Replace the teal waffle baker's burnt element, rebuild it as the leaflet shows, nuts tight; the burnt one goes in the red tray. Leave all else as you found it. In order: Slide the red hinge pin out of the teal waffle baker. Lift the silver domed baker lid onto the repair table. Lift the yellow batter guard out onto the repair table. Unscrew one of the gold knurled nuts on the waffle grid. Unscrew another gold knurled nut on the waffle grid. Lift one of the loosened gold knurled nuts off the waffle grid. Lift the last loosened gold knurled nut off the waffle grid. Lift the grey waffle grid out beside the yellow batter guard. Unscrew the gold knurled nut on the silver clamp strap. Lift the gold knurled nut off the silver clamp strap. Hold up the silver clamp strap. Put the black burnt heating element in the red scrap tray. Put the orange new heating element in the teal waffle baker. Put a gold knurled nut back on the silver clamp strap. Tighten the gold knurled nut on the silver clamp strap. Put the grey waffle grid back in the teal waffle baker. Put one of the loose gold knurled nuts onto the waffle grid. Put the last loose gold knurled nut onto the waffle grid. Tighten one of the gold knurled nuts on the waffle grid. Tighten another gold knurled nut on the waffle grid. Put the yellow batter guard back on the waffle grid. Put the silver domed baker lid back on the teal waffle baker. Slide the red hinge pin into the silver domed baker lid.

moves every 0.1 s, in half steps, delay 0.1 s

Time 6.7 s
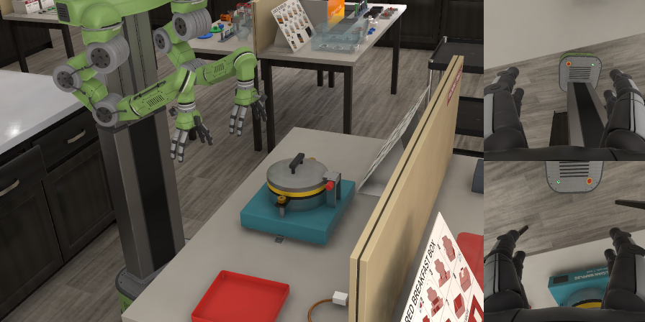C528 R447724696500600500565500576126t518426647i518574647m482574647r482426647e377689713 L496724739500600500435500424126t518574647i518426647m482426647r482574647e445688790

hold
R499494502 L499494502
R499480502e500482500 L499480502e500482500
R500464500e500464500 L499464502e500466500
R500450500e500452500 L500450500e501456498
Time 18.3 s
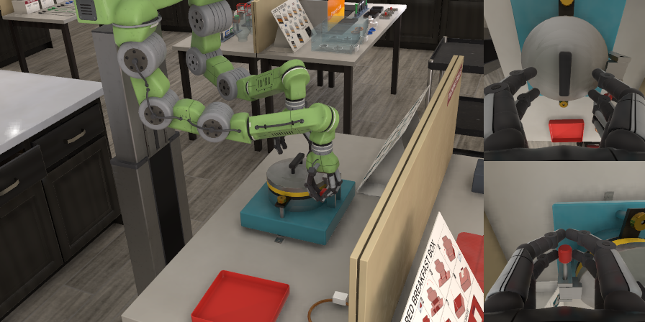C528 R550730617501600500410501545000t518496646i518509646m482518647r482484646e474671634 L534710656500600501590500456080t518548647i518452647m482452647r482548647e487672712

R467508443
R462518432t500502498
R456534421
R454546416t500502499
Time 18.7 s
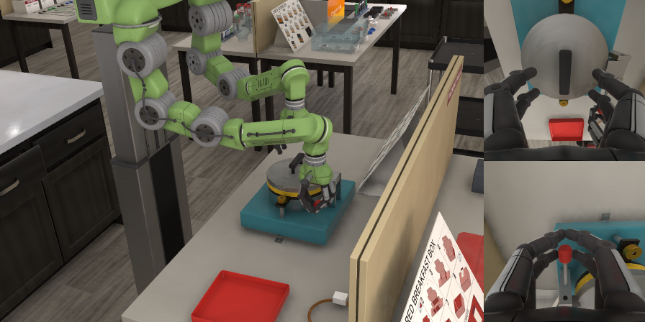C528 R543733604501600500410500545000t518496646i518508646m482518647r482484646e470673629 L534710656500600500590500456080t518548647i518452647m482452647r482548647e487672711

R451554415 L498500501
R452556417
R457568427
R466580441 Le501492502
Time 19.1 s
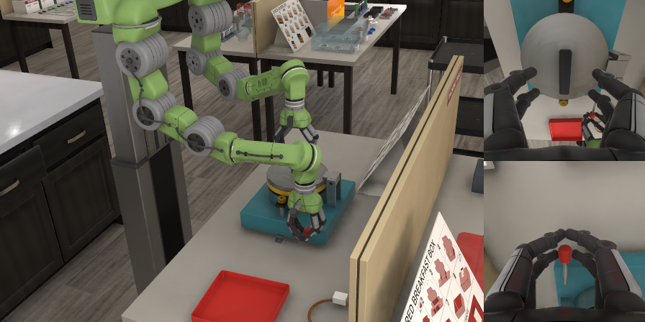C528 R534745586500600501410500545000t518495646i518508646m482518647r482484646e466677623 L534710655500600500590500456080t518548647i518452647m482452647r482548647e487673712

R474588457
R483582470
R488564486
R496540496i500497499
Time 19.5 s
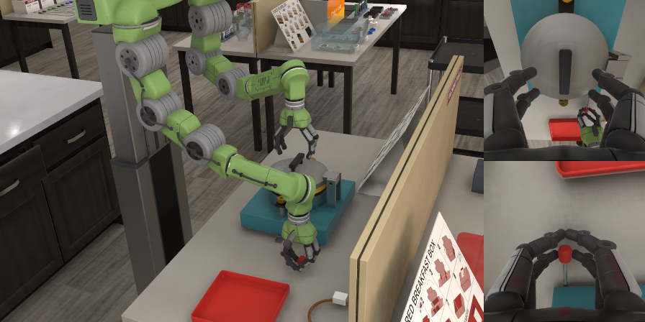C528 R529763577500600501410499545000t518495646i518508646m482518647r482484646e466681618 L534710655500600500590500456080t518548647i518452647m482452647r482548647e487671712

R498518501
hold
hold
hold
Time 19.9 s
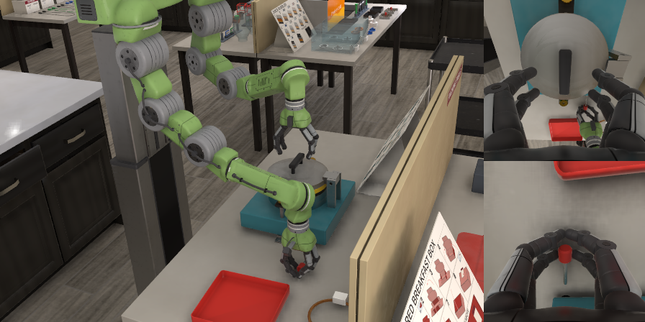C528 R529766577500600500411500545000t518495646i518508646m482518647r482484646e466682617 L534710656500600500590500456080t518548647i518452647m482452647r482548647e487671712

R499498503
hold
R500498504 L500498504
hold
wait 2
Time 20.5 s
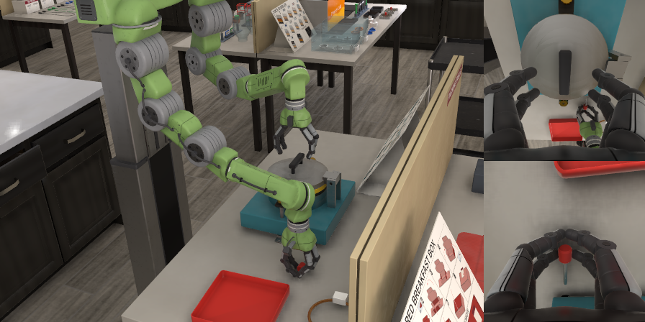C528 R529766577500600500410500545000t518495646i518508646m482518647r482484646e466682618 L534710656500600500590500456080t518548647i518452647m482452647r482548647e487671712

R498496501t500498500i500501500m500497499r500502499 L498510501t500494500i500505500m500505500r500494500
R498494501t500481502i500516502m500510501r500489501e504500498 L498520501t500489500i500511500m500511500r500489500e499508503
Rt500467502i500534502m500525501r500474501 L499528503t500488500i500512500m500512500r500488500e496508506
Rt500461500i500537500m500529500r500470500 L499530503t500489500i500512500m500512500r500488500e496512506
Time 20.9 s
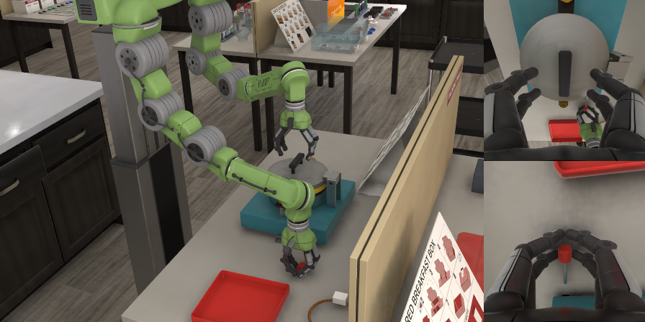C528 R529766577501600500410500545004t518491647i518511646m482519647r482482647e466682618 L534712656500600500590500456071t518543647i518456647m482456647r482543647e487672712

Rt500473498 L497528504497500499500t500488500i500512500m500512500r500488500
R499496503 L499522503t500488500i500512500m500512500r500488500
R498488510t500496499 L499512503t500487500i500513500m500513500r500488500
R496478520 Lt500487500i500513500m500513500r500488500
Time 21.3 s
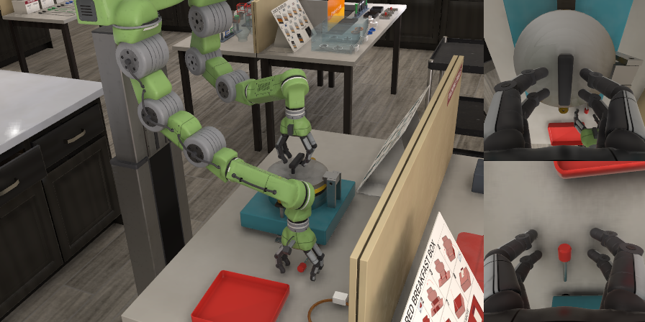C528 R529766577501600500410500545078t518453647i518547647m482546647r482454647e466683618 L534718656500600499590500456041t518528647i518471647m482471647r482529647e486675713

R493458535 Lt500494500i500512500m500512500r500488500
R491440549 L497500504t500494500i500506500m500506500r500494500
R489428559 Lt500497499i500502499m500502499r500499499
R490420565 L497498504t500488495i500514494m500514494r500487494
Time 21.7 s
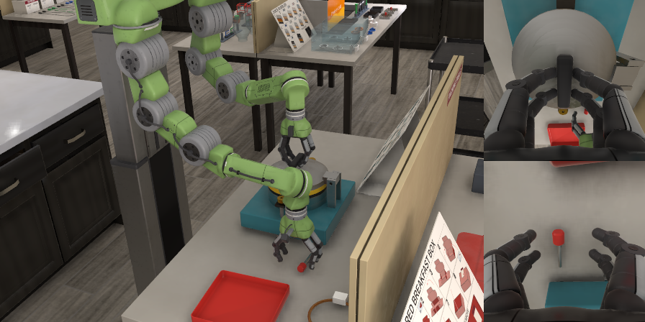C528 R528758584501600500411501545080t518452646i518548647m482548647r482452647e461683623 L534719656500600499590499456020t518518647i518482648m482482648r482518647e486676713

R489418568 L499488503t500480491i500525488m500525488r500475488
R490418570 L499472503t500476488i500530484m500530484r500470484
R489420572 L502446504t500474487i500534481m500534481r500468482
R487424578 L504430509500496500500t500475487r500469483
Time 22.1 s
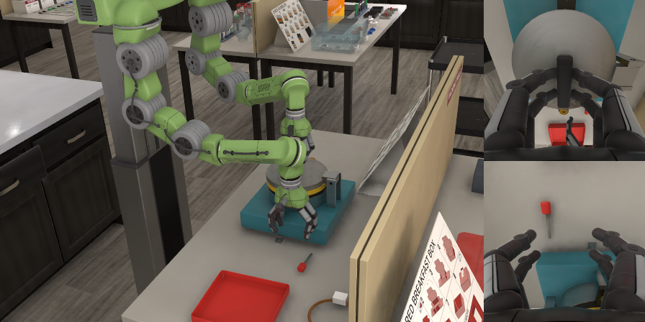C528 R526741597501600499411502545080t518452646i518548647m482548647r482452647e455682630 L534718656500600500590500455016t518516647i518484646m482484646r482516646e486675713

R485438586 L512434528500488500500i500533482m500533482
R483454596 L520454546500478500500
R483474596 L536482567500468500500
R485488588 L545500582500462500500
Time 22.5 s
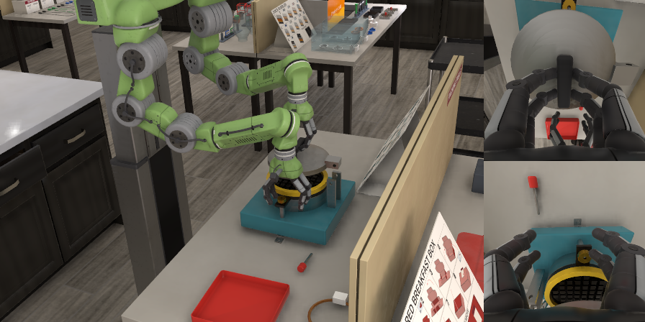C528 R523728614501600499410502545080t518452646i518548647m482548647r482452647e449679636 L537706661500600499593500463016t518515647i518484646m482484646r482516646e486668715

R490496565 L551508593502458499500
R494498541 L551510593502456499500
R495498518 L551510593502454499500
Re501474502 L551508593501456497500
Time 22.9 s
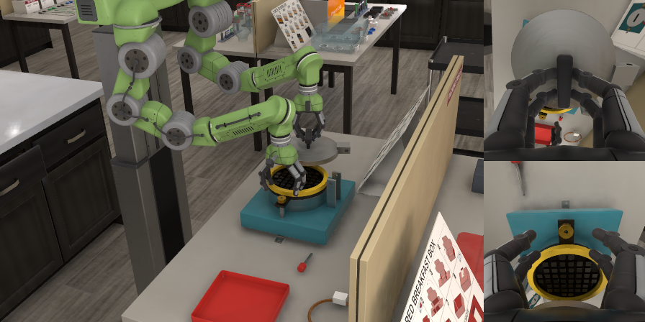C528 R521726628501600499410501545080t518452646i518548647m482548647r482452647e446679640 L548709680500600499600500492016t518515647i518484646m482484646r482516646e487670721

Re500478500 L549508594501456497500
L549508594502456499500
L549512594502456499500
L550520591502456499500e525510514
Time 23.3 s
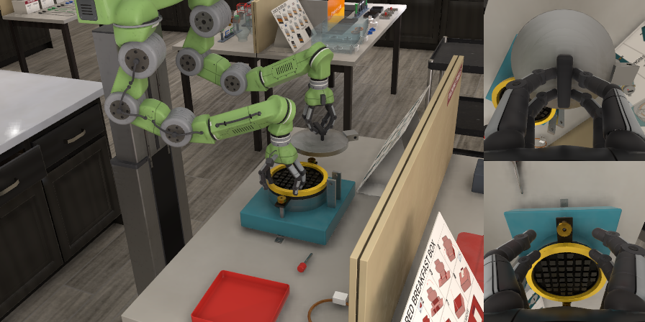C528 R521726629500600500411500545080t518452646i518548647m482548647r482452647e445676640 L559712699500600499597500524016t518515647i518484646m482484646r482516646e489673725

L547532586501458497500e524512517
Re502502499 L544540583501460497500e526518516
L541550578502464499500
L540554576502464499500
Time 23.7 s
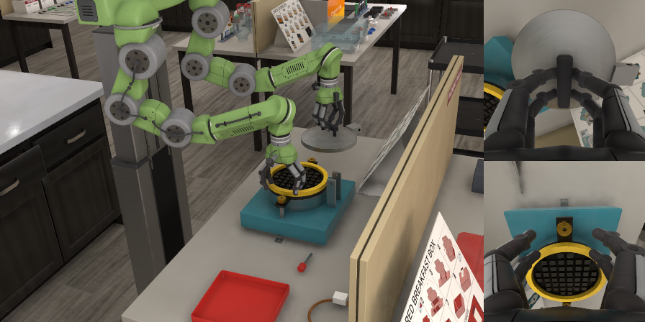C528 R521726629500600500410500545080t518452646i518548647m482548647r482452647e445677640 L569720718500600499585501552016t518515647i518484646m482484646r482516646e495676728

L539558574501464497500
L539558574503464496500
L541556573503464496500
L540556572501466497500
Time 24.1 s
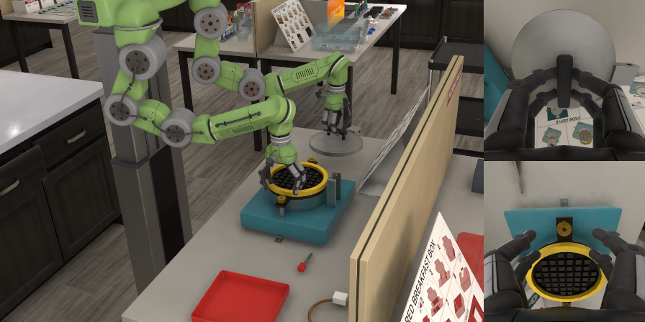C528 R521726629500600500410500545080t518452646i518548647m482548647r482452647e445677640 L578734734499600500569501573016t518515647i518484646m482484646r482516646e502682732

L536550567501468497500
L529542559501472497500
L522528540501480497500
L513514522501488497500
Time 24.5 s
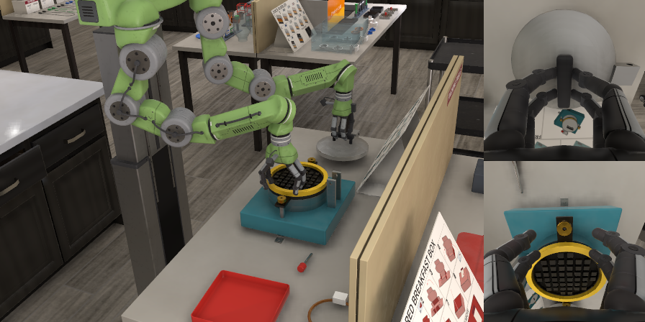C528 R522726629500600500410500545080t518452646i518548647m482548647r482452647e445677640 L586746749499600499550501587016t518515647i518484646m482484646r482516646e510685738

L504500509503494496500
hold
hold
hold
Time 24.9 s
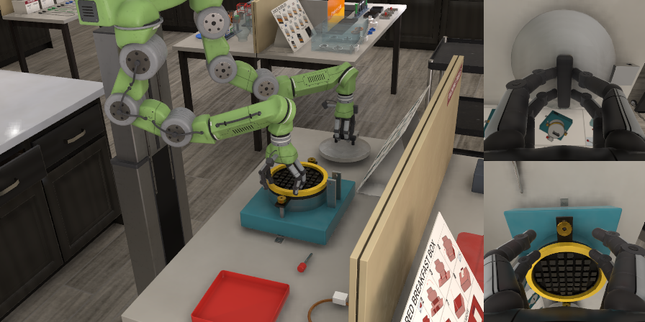C528 R521726629500600500410500545080t518452646i518548647m482548647r482452647e445677640 L588749753500600500544500590016t518515647i518484646m482484646r482516646e511685739

hold
hold
L498490496
R494500496
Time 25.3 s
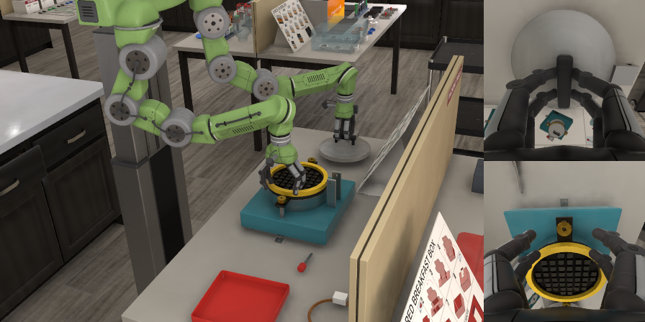C528 R521726629500600500410500545080t518452646i518548647m482548647r482452647e445677640 L588749752500600500544500590016t518515647i518484646m482484646r482516646e511685739

hold
hold
hold
L497500499
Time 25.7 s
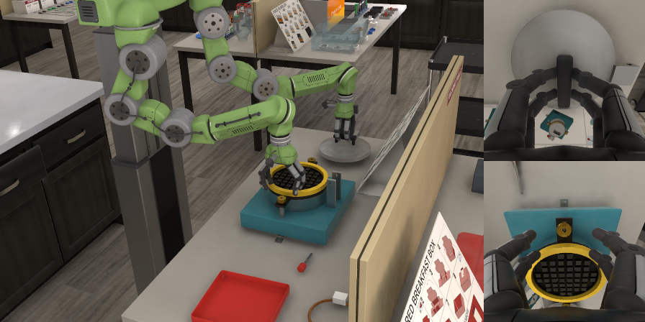C528 R521727629500600500410500545080t518452646i518548647m482548647r482452647e445677640 L588749752500600500544499590016t518515647i518484646m482484646r482516646e511685739

L497508499
L496514497498500501500
L496512497
L496504500
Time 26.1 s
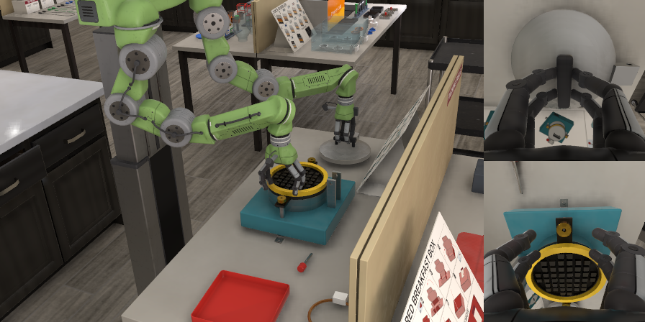C528 R521727629500600500410500545080t518452646i518548647m482548647r482452647e445677640 L588752752500600500544500590016t518515647i518484646m482484646r482516646e512685739

hold
hold
hold
hold
L497496499t500481491i500526488m500525488r500476489
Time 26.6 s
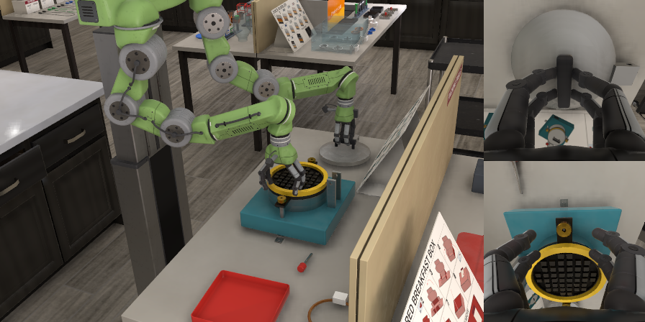C528 R521727629500600500410500545080t518452646i518548647m482548647r482452647e445677640 L588753752500600499544501590016t518515647i518484646m482484646r482516646e512686739

L497494499t500493497i500509497m500509497r500491497
Lt500501500i500499500m500499500r500501500
L496490497t500501500r500501500
L492484493500504500500t500502500i500499500m500499500r500502500
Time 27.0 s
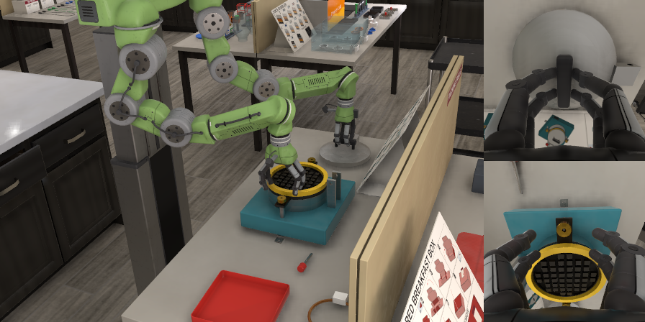C528 R521727629500600500410500545080t518452646i518548647m482548647r482452647e445677640 L588754752500600500544500590018t518517647i518482647m482483647r482517646e512686739

L486482485500510500500t500502500i500499500m500499500r500502500
L478472469500520500500t500505500i500495500m500495500r500505500
L469462451500530500500t500511499i500489500m500489500r500510499
L458462434500540500500t500517499i500485500m500484500r500517499
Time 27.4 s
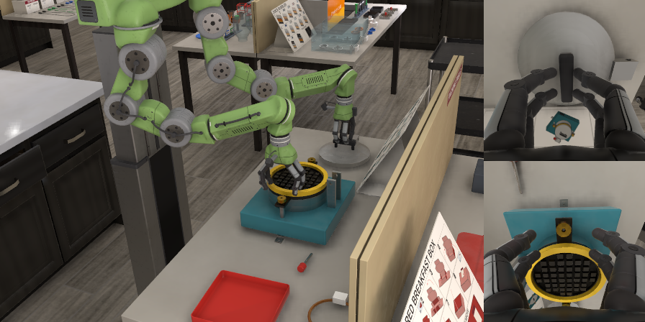C528 R521727629500600500410500545080t518452646i518548647m482548647r482452647e445677640 L586749749501600500551500586024t518520647i518480647m482481647r482522647e509686737

L452466421501550502500t500517500i500482500m500482500r500518500
L447470415501556502500t500516500i500481500m500481500r500518500
L446472413499556503500t500512500i500485500m500485500r500513500
L447474415498556501500t500508500r500508500
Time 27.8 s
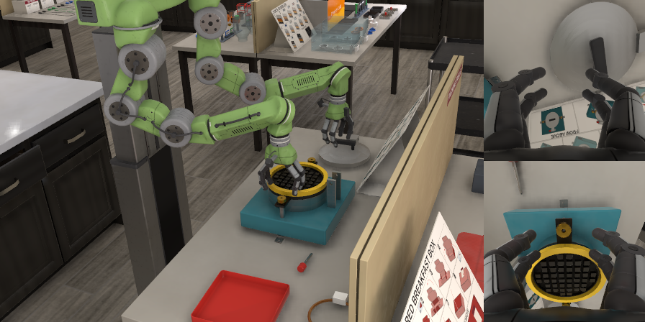C528 R521727629500600500410500545080t518452646i518548647m482548647r482452647e445677640 L577742733501600500577499564062t518540647i518462647m482462647r482540646e500686732

L448474414498556501500
L447474412499556503500
L447474412501556502500
L446474413501558502500
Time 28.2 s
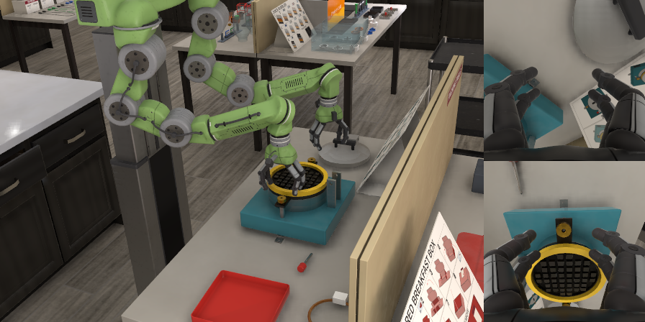C528 R521727629500600500410500545080t518452646i518548647m482548647r482452647e445677640 L567736715501600500596499529079t518548647i518453647m482453647r482548646e491685728

L447474415498558501500
L447474415498556501500
R498498501 L447474417499554503500
L454476425499548503500
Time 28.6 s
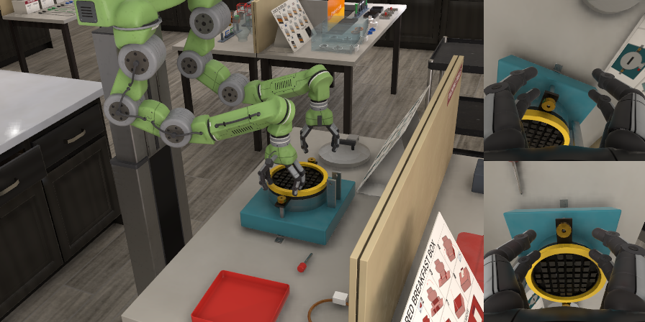C528 R521727629500600500410500545080t518452646i518548647m482548647r482452647e445677640 L556731697501600500599499488079t518548647i518453647m482453647r482548646e485683725

L462480436498542501500
L471486456498530501500
L483490475498518501500
L492496488
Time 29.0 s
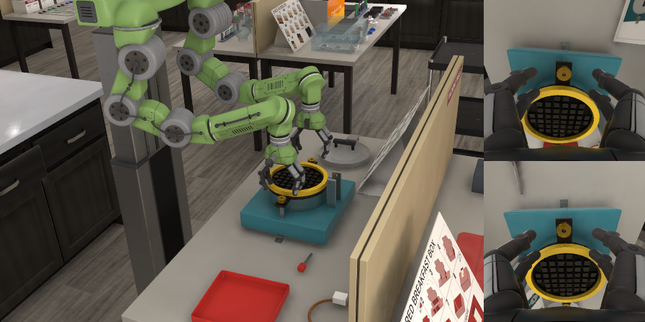C528 R521726629500600500410500545080t518452646i518548647m482548647r482452647e445677640 L549726684501600500591499459079t518548647i518453647m482453647r482548646e484680723

hold
hold
L498498501500500500500
hold
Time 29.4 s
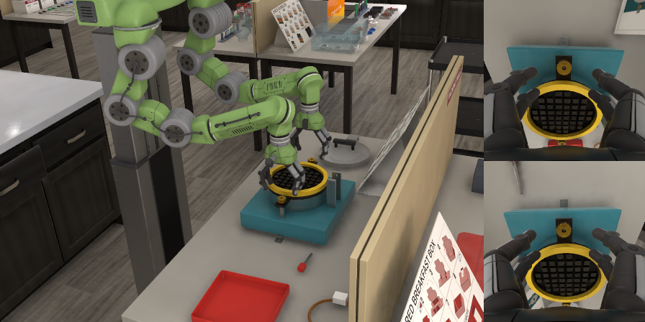C528 R521726629500600500410500545080t518452646i518548647m482548647r482452647e445677640 L548726682500600499590499456079t518548647i518453647m482453647r482548646e484680723

R498500501 L496500502
R496508502 L497508504
R497516504 L496518504
R497526504 L497528504
R499532503498500501500 L497534504
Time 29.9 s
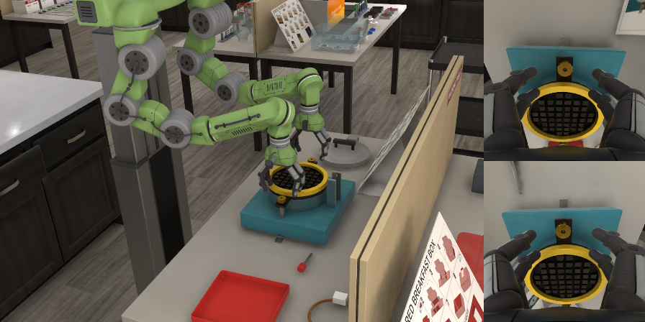C528 R521728629500600500410500545080t518452646i518548647m482548647r482452647e445678640 L547728683500600499590500456079t518548647i518453647m482453647r482548646e483681723

R499530503 L497530504501500502500
R499522503 L496522502
R500512504 L496512496
R502502508 L493504490
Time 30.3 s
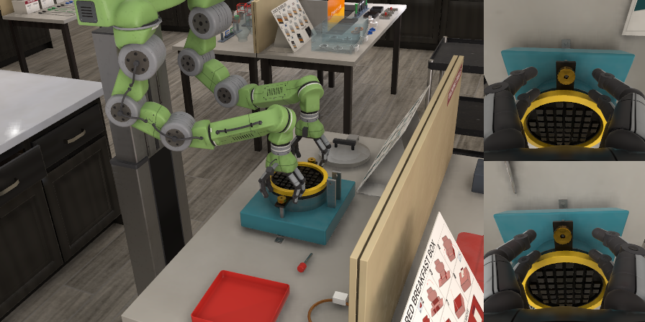C528 R521734629500600499411500545080t518452646i518548647m482548647r482452647e445680640 L547734683499600500590501456079t518548647i518453647m482453647r482548646e483684723

R501498511 L493498490
R501498511 L494498492
R501500506
R500498504 L496496497
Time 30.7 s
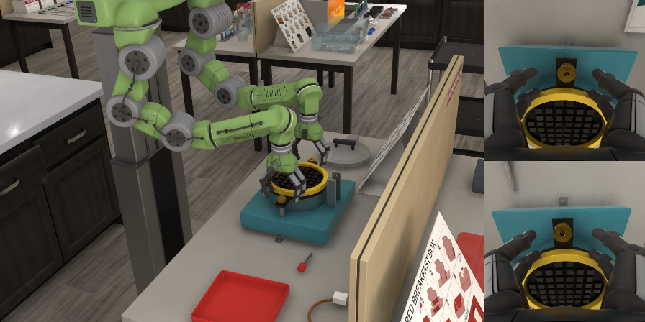C528 R522735631500600499411500545080t518452646i518548647m482548647r482452647e446681641 L547735681500600500590500456079t518548647i518453647m482452647r482548647e483684723

R500488504 L496488497
R500476504 L496476497
R502456508 L496456502
R503442514 L499444507
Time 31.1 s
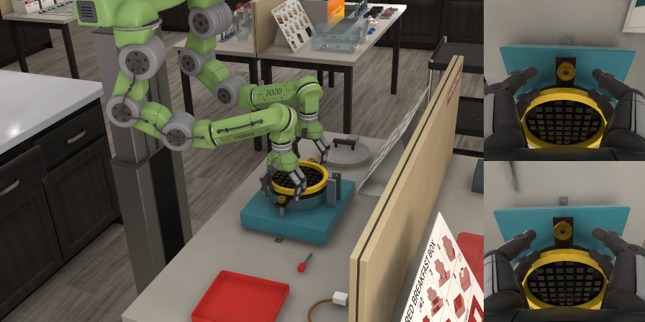C528 R522734631500600499411500545080t518452646i518548647m482548647r482452647e446680641 L547734681500600500590500456079t518548647i518453647m482452647r482548647e483683723

R511444530 L508446525
R520454550 L517454543m500499499
R529466564 L526468556500500500500
R533480571 L530480565
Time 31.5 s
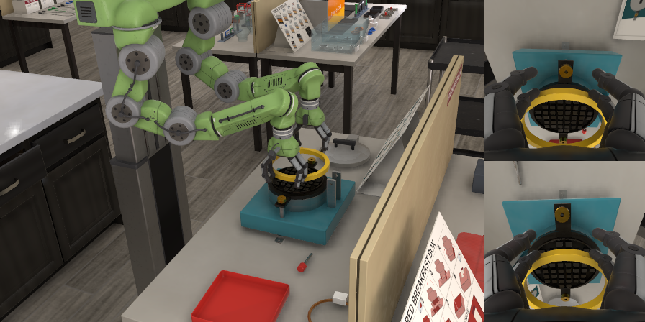C528 R524723636500600499411501545080t518452646i518548647m482548647r482452647e449675642 L549722687500600500590500456079t518548647i518453647m482452647r482548647e484678724

R531492576 L528492569
R526498579 L522500572r500499500e500486513
R519502580 L516506572e498488514
R517504579 L514506573e500496513
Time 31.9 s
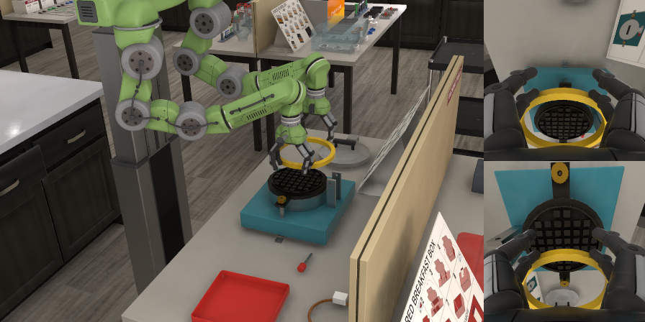C528 R530721649499600498411500545080t518452646i518548647m482548647r482452647e455674645 L555720699500600500590500456079t518548647i518453647m482452646r482548647e485676726

R515506580e526496525 L512508574m500500501
R515506580e524494526 L511508572
R512506579e523498529 L510508573m500501501e501498506
R508508579 L505510573
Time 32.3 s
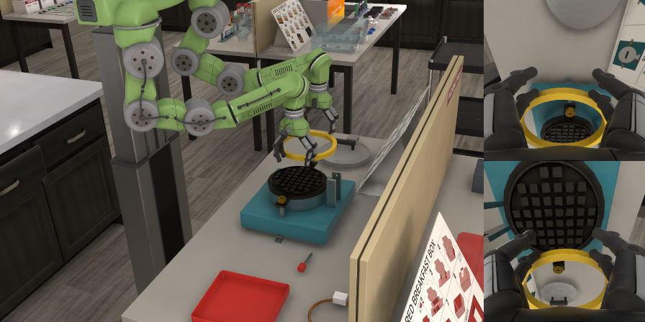C528 R534723667499600498411500545080t518452646i518548647m482548647r482452647e460673651 L559722717500600500590500456079t518548647i518453647m482451647r482548647e484675729

R504504581m500499499 L502506575
R500506580 L495508576
R495506580 L491508576
R493508580m500499500 L490510574m500501500
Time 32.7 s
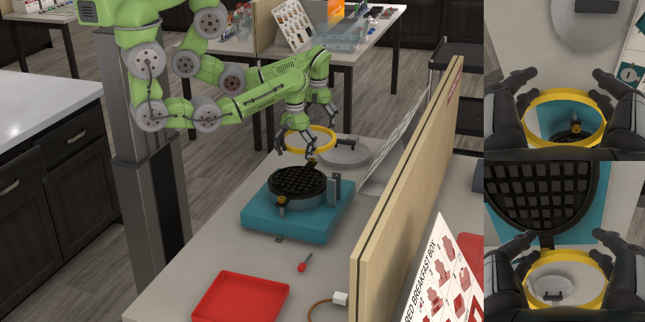C528 R535725683499600498411500545080t518452646i518548647m482548646r482452647e464674657 L560725733500600500590500456079t518548647i518453647m482451647r482548647e484675732

R492512578 L488516571
R491520576 L487524569
R488530571 L486534565m500502500
R486540565 L483544560
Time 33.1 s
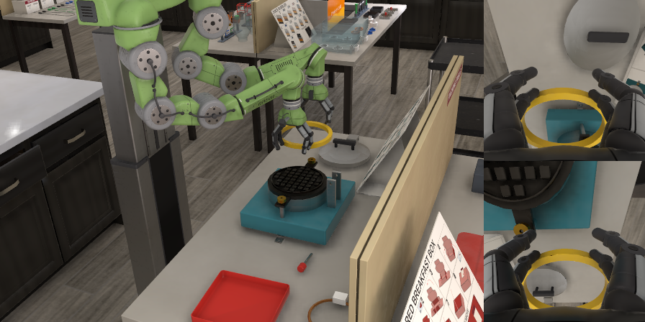C528 R534729699499600498411500545080t518452646i518548647m482548646r482452647e466675664 L559728749500600500590500456079t518548647i518453647m482452647r482548647e484676734

R484548557 L481550552m500502499
R483552551 L480556546
R481556547 L478558542
R478558545504498498500m500499501 L475560539
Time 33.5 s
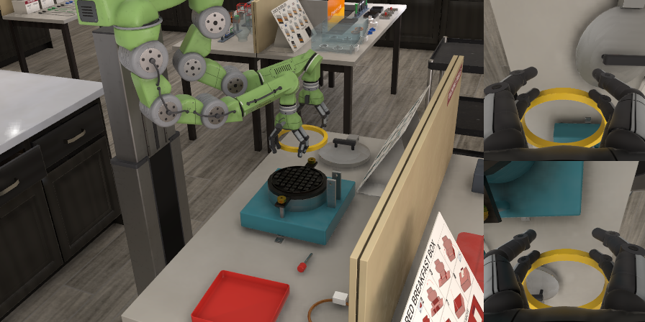C528 R531739711499600498411500545080t518452646i518548647m482548646r482451647e467678669 L556739761500600500590500456079t518548647i518453647m482452646r482548647e483680736

R473558540 L469562536
R471558537r500502499 L467562532
R470556533m500499500 L465560529
R470554529 L464556522
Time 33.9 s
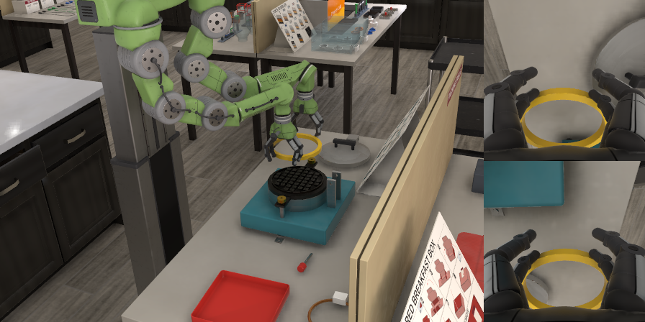C528 R526752719499600499410500544080t518452646i518548647m482548647r482451647e466682673 L551752769500600500590500456079t518548647i518453647m482452646r482548647e481684737

R473540522r500502500 L470544515
R482524513 L478528509m500502501r500498501
R492508506 L487512502
R496500502 L492504497
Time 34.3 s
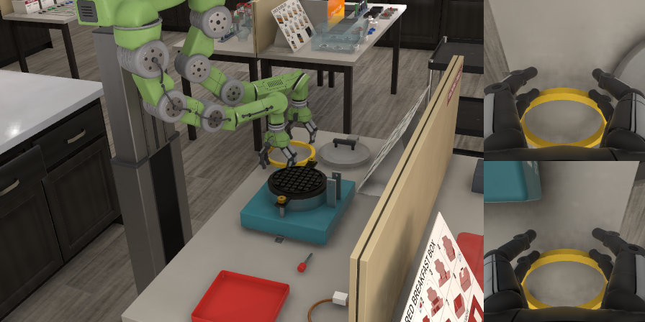C528 R521762723499600499410500544080t518452646i518548647m482548647r482451646e464684675 L546761774500600500590500456079t518548647i518453647m482452646r482548647e479687736

Rr500502501 Lr500498500
hold
R501498502r500503501 L496500496
R501504502 L496508496
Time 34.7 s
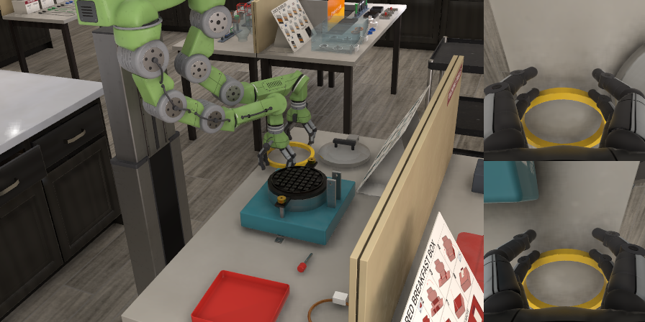C528 R521762724500600499410500544080t518452646i518548647m482548647r482451647e463684674 L546762774500600500590500456079t518548647i518453647m482451647r482548647e479687736

R501512502r500503500 L496518496
R500516500 L496522496r500499499
R500514500 L496522496
R500508500m500499499 L494514496m500503499
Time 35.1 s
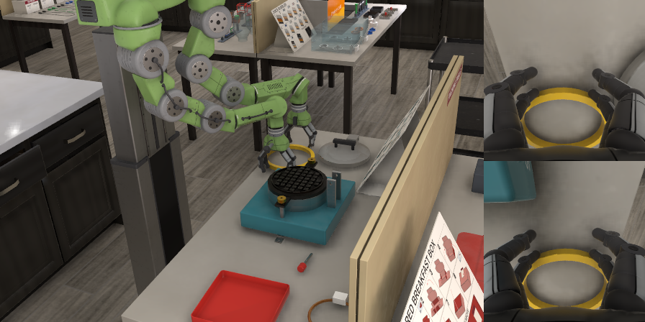C528 R521766724500600499410500544080t518452646i518548647m482548647r482452647e464685675 L546765774500600500590500456079t518548647i518453647m482451647r482548647e479688737

hold
hold
Lm500503500
R498496501m500498500 L496498497
R494496492r500502499 L500498504
